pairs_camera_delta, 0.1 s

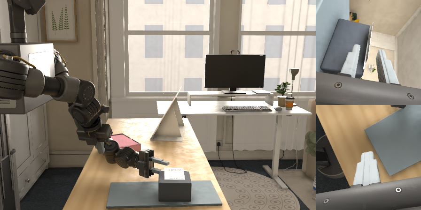R -208 165 1208, 12 73 68, 97 5 -23, 0. L 32 254 1322, 82 12 -56, 0 -98 -20, 30. Base. Camera 603, 0 -98 -20

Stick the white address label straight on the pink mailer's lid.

R: position x=-1 y=-1 z=+1 grip=+1 | L: position x=+0 y=+0 z=+2 rotation rx=+0.0 ry=-0.1 rz=+0.1 | base forward=+0 left=+0 turn_left=+0.0
